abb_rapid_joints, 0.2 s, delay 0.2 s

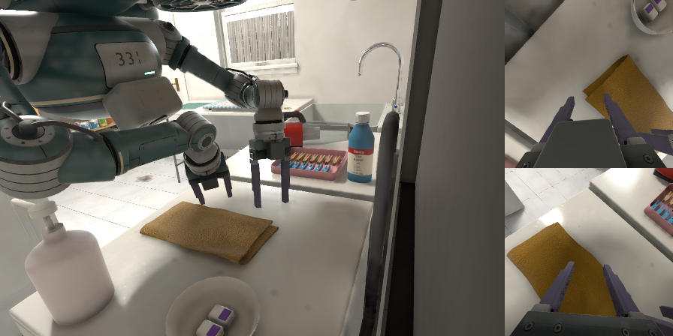R joints 55 16 -86 94 -99 65 -60, 217 72 929, -29 45 -84, 76 64 8, 56. L joints 46 29 -57 93 57 -89 10, 354 99 930, 4 -17 -98, -65 -75 11, 56. Torso joints 663. Camera 600 -380 1238, -47 79 -39, 87 48 -10
T_ROB_R: MoveAbsJ [55.0,16.3,-85.7,94.2,-98.9,64.6,-60.4], vmax, fine, tool0;
T_ROB_R: g_MoveTo 55.7;
T_ROB_L: MoveAbsJ [45.8,28.8,-57.3,93.2,57.0,-88.8,10.1], vmax, fine, tool0;
T_ROB_L: g_MoveTo 55.8;
Set_torso [663.0];

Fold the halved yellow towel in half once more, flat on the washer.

T_ROB_R: MoveAbsJ [56.3,24.7,-83.6,93.0,-97.3,66.3,-53.9], vmax, fine, tool0;
T_ROB_R: g_MoveTo 56.3;
T_ROB_L: MoveAbsJ [47.4,28.4,-60.0,91.1,59.1,-87.3,-5.9], vmax, fine, tool0;
